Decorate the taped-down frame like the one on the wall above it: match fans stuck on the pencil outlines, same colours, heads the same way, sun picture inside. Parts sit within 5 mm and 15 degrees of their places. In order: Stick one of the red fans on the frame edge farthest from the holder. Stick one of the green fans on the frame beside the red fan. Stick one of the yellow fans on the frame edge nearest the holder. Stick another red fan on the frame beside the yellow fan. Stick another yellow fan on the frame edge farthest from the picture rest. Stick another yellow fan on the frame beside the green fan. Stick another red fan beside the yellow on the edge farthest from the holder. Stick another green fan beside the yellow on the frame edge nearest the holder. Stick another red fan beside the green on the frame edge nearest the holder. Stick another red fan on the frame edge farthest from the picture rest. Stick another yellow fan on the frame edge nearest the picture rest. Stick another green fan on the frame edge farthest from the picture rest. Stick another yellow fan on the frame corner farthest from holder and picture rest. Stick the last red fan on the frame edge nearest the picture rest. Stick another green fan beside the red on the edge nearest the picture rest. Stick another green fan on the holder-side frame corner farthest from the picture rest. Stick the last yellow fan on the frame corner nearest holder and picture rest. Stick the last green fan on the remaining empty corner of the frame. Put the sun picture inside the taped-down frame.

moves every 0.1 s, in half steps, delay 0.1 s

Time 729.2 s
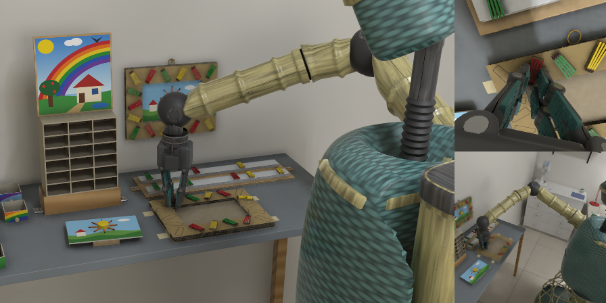C523 R477708678500600500599500487014e590608672

hold
R500500500
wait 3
R500500500500500500510
R500502500500500500508
hold
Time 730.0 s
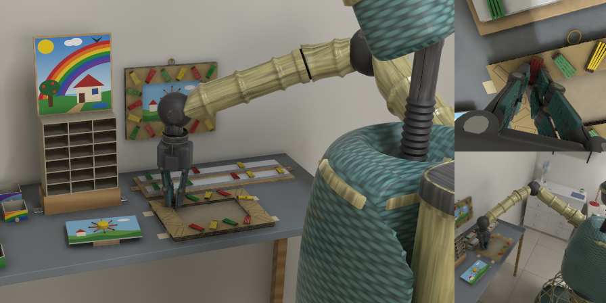C523 R477708678500600501599500487014e590608672

hold
R500492500
R500470500
R502456506500498500509
R505466520500492500500
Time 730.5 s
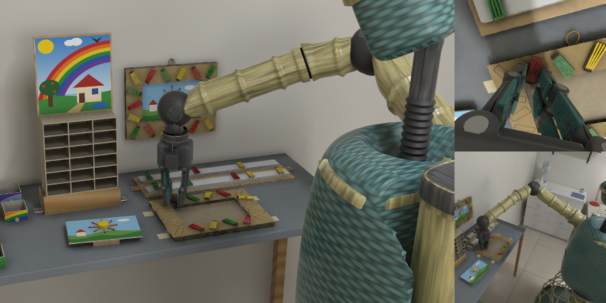C523 R477706678500600501599500487022e590607671

R511484543498486500500
R519494571498480500500
R524496592500474500500
R526498598502470500500
R524500598502470502500
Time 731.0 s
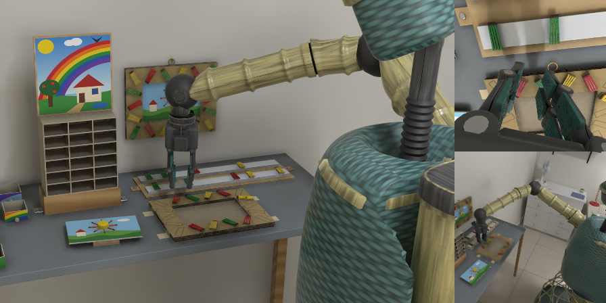C523 R481700693500600500600500502031e595609673

R526500600500470502500
R526502596500472500500
R520508586502472500500
R516512567502476500500
R511512545502484500500
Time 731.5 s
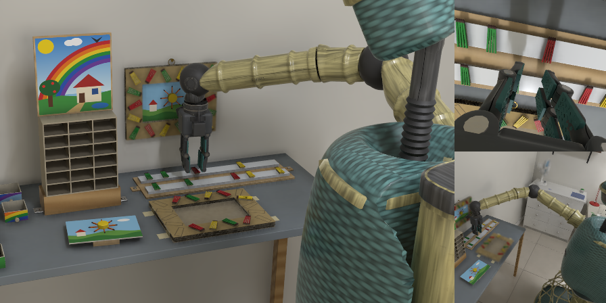C523 R487701719500600499595500530031e597618676

R506512524502490500500
R501506510
hold
hold
R500510498
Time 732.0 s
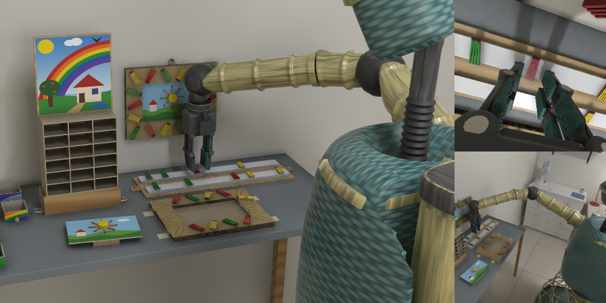C523 R489703726500600500592500538031e597622677

R500522498
R498522498
R498514498
R500506498
hold
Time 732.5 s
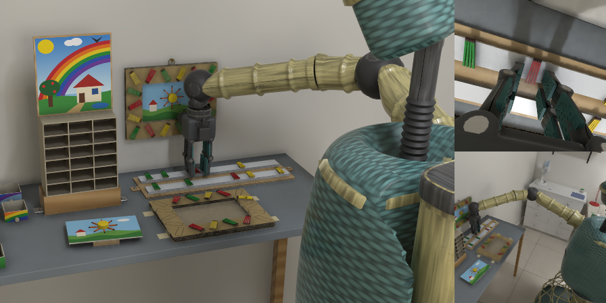C523 R489707726500600500592500538031e596623677

hold
R500500500500500500478
hold
hold
hold
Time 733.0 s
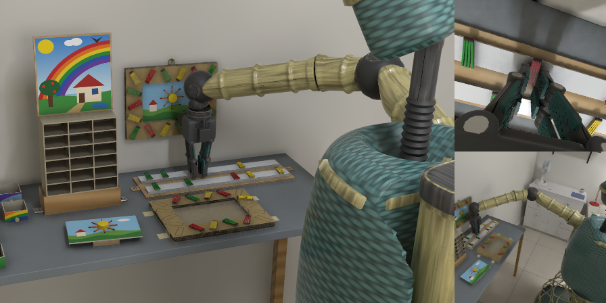C523 R489708726500600500592500538014e596624677

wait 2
R498476500500500500504
R500458496500502500500
R511462483500512500500
R524482464500524498500
R542490439500540498500e560454498
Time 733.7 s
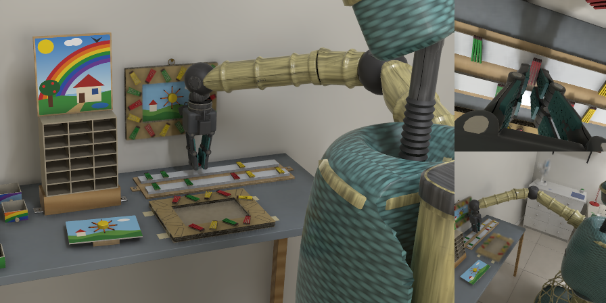C523 R490702724500600500594500534014e599620677

R558492412500556500500e574442497
R567492400498564500500
R569496396496564500500
R569502398496564498500
R567502398498564498500
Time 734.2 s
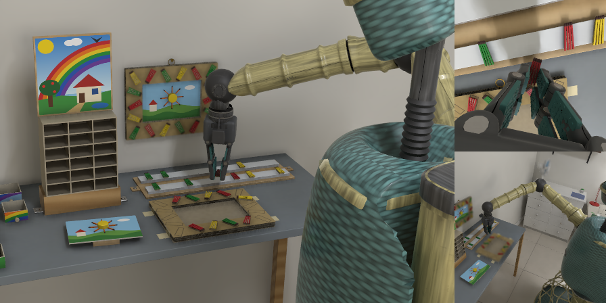C523 R505700701499600501599501485014e618606676

R560504408498562500500
R551510421498558500500
R538516444496544498500
R522518465498526498500
R509520485498512498500
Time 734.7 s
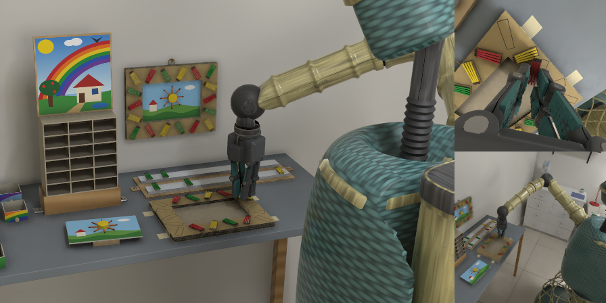C523 R520702679500600501577501437014e631597672

R502522496
R500522500500500500500
R500518500
hold
R498502500
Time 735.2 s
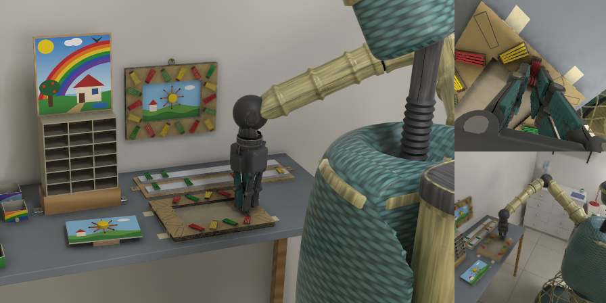C523 R522708677500600500574500433014e630598673

hold
hold
R500500500
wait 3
R498500500500500500510
R498500500500500500508
hold
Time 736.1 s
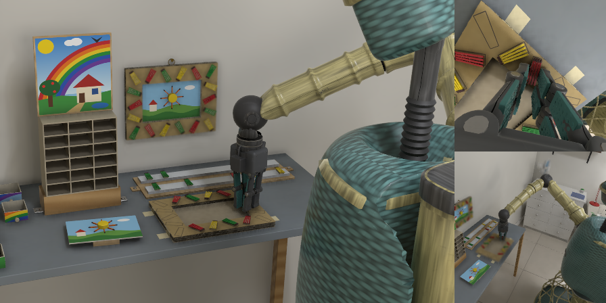C523 R522708677500600500574500433023e630598673

hold
R500490500
R500470500
R500458506500496500508
R498468526500486500500
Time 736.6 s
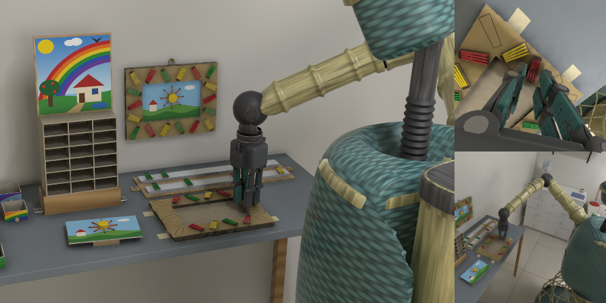C523 R522704677500600500574500433022e631597672

R498484556500470500500
R498494590500454500500
R499496614500442500500
R498498626500436502500
R496500626502436502500
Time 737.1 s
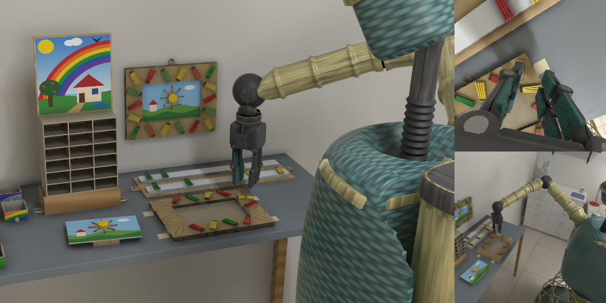C523 R521700699500600500594500467030e633602674

R498502628502436500500
R496504624502436500500
R495508608502440500500
R498510590504448500500
R498512560504462502500
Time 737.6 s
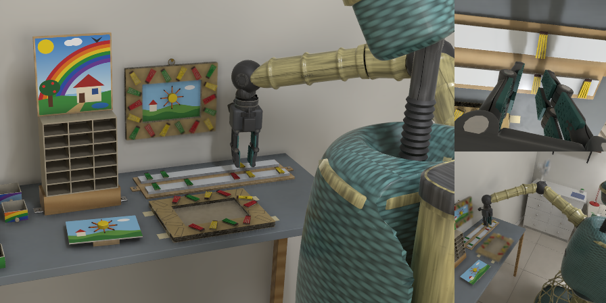C523 R520701732500600499597500524030e625615678

R498512534502478500500
R499506514502492500500
hold
R498498498502500500500
hold
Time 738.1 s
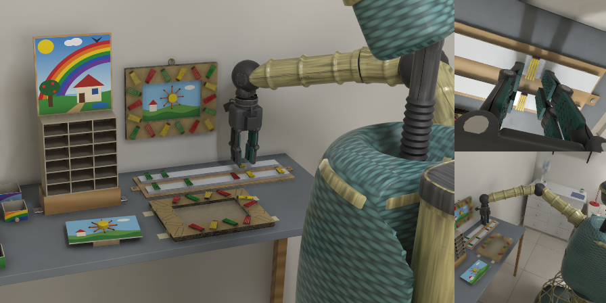C523 R520703739500600500593500538030e622619679

hold
R500512498
R500522498
R500522500
R500514500
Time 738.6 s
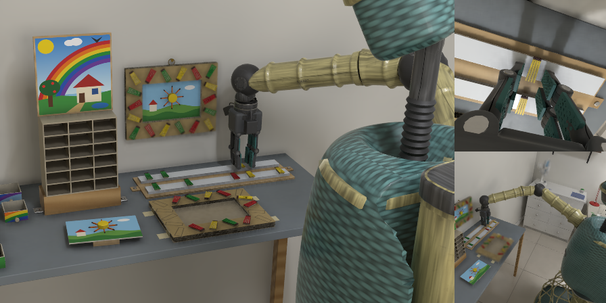C523 R520706739500600500593500538030e622620680

R500506498
hold
R498500500500498500479
hold
hold
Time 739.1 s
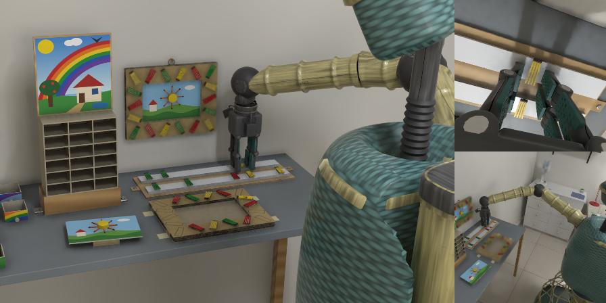C523 R520708739500600500592500539024e621621680

hold
hold
R500498498500500500495
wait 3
R500480500
R498462496500502500500
R489464481500514500500
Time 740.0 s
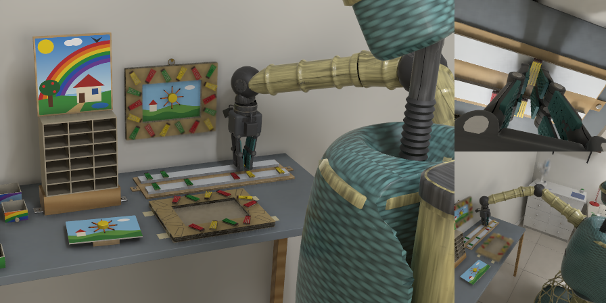C523 R520706739500600500592500539014e622621680

R479480461500526500500
R462490433500544498500
R452494409500560498500
R443494394500566500500
R443496392500568500500
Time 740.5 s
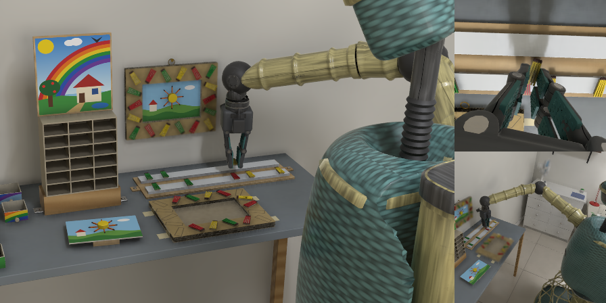C523 R514701727500600500599500513014e620613678

R443498392498570500500e459456483
R443500392498570500500
R441498392498570500500
R443496392498568500500
R445498394500568500500
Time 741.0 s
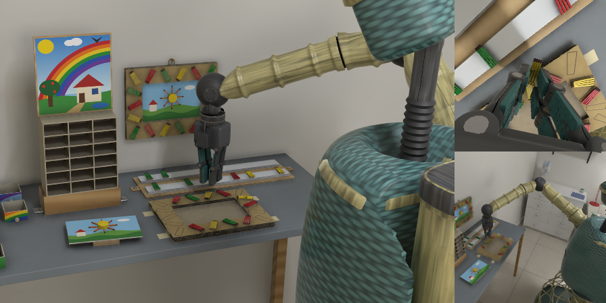C523 R499701698501600501586500450014e608602673

R443498394500570500500
R441500392498570500500
R443500394500568500500
R450506403500566500500
R457508419500560500500e438468462
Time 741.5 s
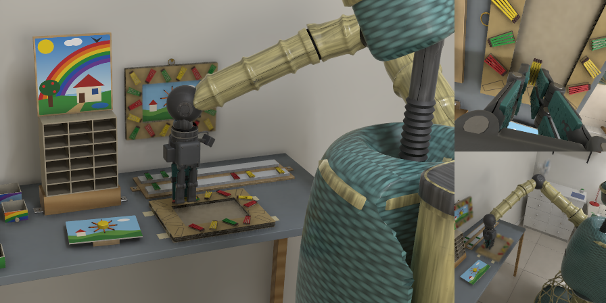C523 R482701665501600500532500405014e590591665

R470514442498544502500e452478471
R482516467498528502500e471492484
R493518486500514500500
R498522496500504500500
R498522500
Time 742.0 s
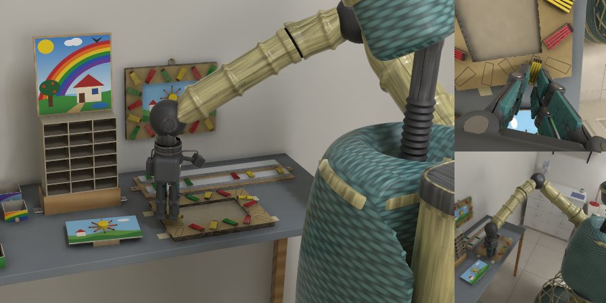C523 R475705651501600500496500400014e578586658

R500518502
hold
hold
R500504500500500500510
R500502500500500500508
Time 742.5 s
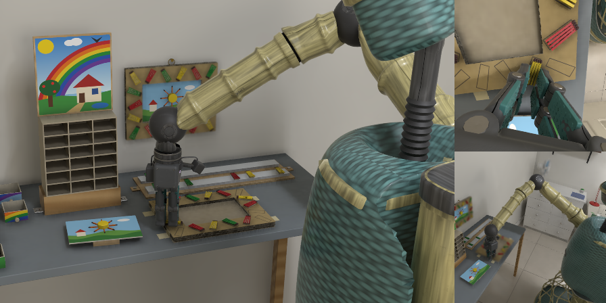C523 R474708651500600500496500400014e577588658

hold
hold
R500496500
R500476500
R500458502500502500508
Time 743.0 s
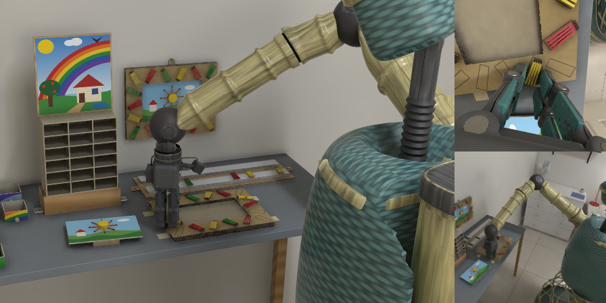C523 R474708651500600500496500400022e577588658

R505462518500512500500
R510478539500524500500
R514492569500540500500
R518494595500556500500
R523496610500564500500
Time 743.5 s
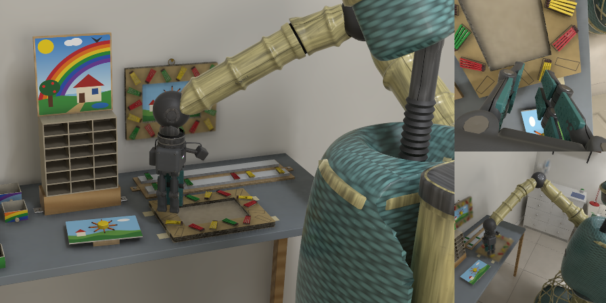C523 R476701657500600500483500402030e582585659

R523500612500564500500
R523502612500564498500e506508506
R523502608500562498500e500510506
R520504597502560500500e498512506
R517508585502556500500e496514506
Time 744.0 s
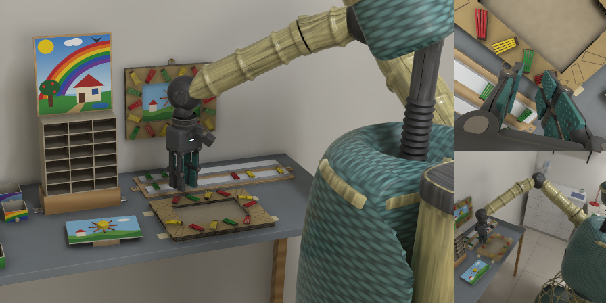C523 R482701690501600499426500433030e585588661

R512512559502542500500e492514505
R506512534502526500500e494510504
R501508514502510500500e494504500
hold
hold
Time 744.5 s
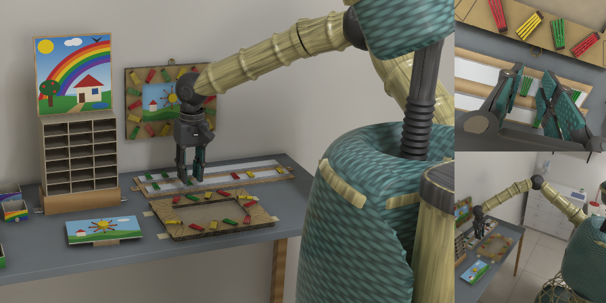C523 R485703705500600499408500462030e584591663

R500498498500500500500
R500502500
R500512500
R500522500
R500522500
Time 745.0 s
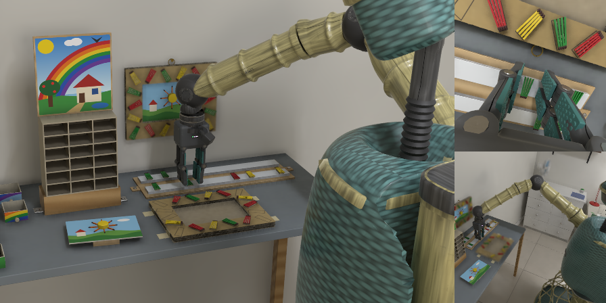C523 R485705705500600499408500462030e584592663

R500514500
R500506498
hold
hold
R500500500500500500479
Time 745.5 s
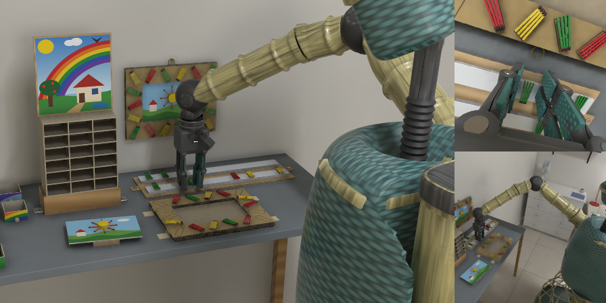C523 R485708705500600500408500462030e583593664

hold
hold
hold
hold
R500498500500500500494
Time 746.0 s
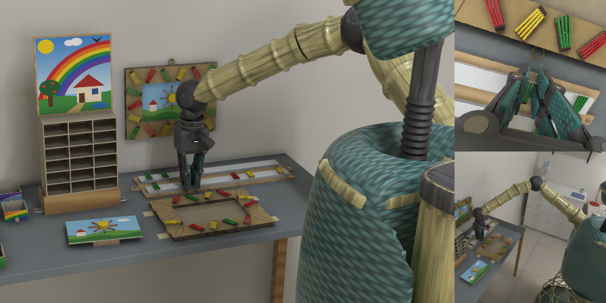C523 R485708705500600499408500462014e583593664

hold
hold
hold
R500478498
R502458496500498500500
R517462487500488500500
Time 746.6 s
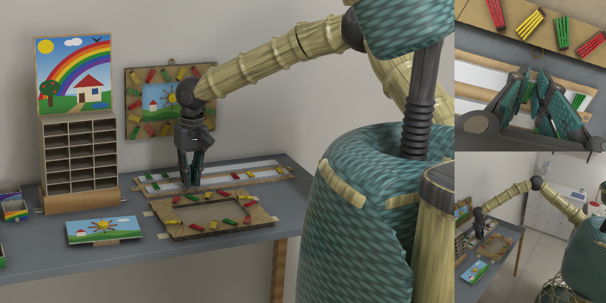C523 R485705705500600499408500461014e583592663

R536480474500476500500
R563492458500460500500
R584492439500444500500
R595494430500438500500e596466502
R599498430498436498500e598472500
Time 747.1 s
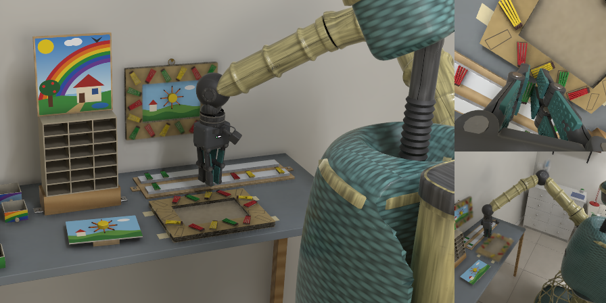C523 R498701696500600500423500436014e599584664

R599500430498436498500e600482502
R599502430498436498500e600488501
R588506436498438498500e590496500
R574510445498444498500e576504501
R553516461498458498500e552508503
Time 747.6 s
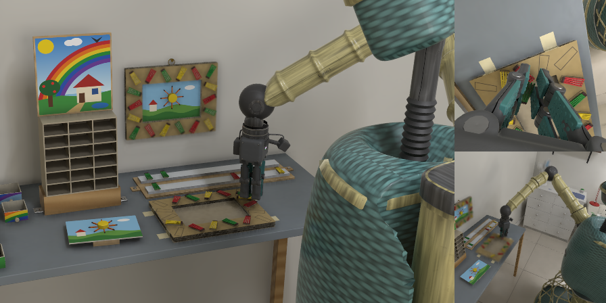C523 R527701676500600501479501402014e626579663

R531518478498474500500
R515520489498488500500
R504522496
R500522500
R498520500
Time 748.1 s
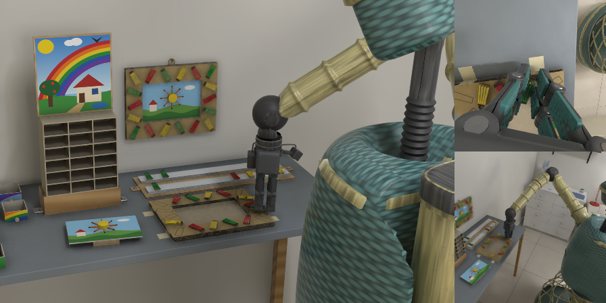C523 R533706671500600499496499400014e633581665

hold
R500504500
hold
hold
R500500500
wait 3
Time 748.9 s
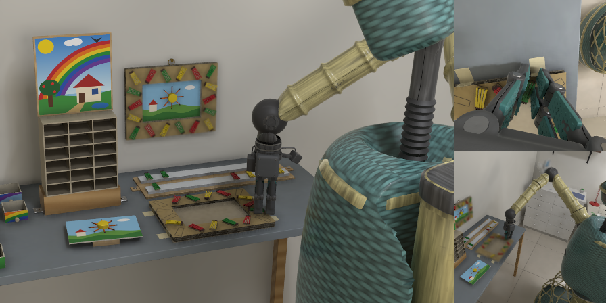C523 R533708671500600500496500400014e632582665

R500500500500500500510
R500502500500500500508
hold
hold
R500490498
